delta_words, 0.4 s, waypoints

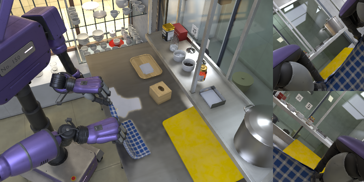R -99 1131 707, 46 88 13, 82 -48 32, 0, tips 27 67 219, 29 93 221, 11 79 110, -17 75 98, -38 73 89. L -196 1129 965, 56 82 2, -82 56 6, 0, tips 27 -65 218, 29 -91 220, 11 -79 109, -18 -75 98, -38 -73 89. Camera 1476, -1 73 69, 100 1 0

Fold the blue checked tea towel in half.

R right 16 up 66 near 6 tipaway 1 cw 1 tipright 2t501516495i502484495m500500500r500501499l501499501 L right 16 up 67 near 5 tipnear 1 ccw 2 tipright 4 open 1t501485496i503514496m500500500r500500499l501500500
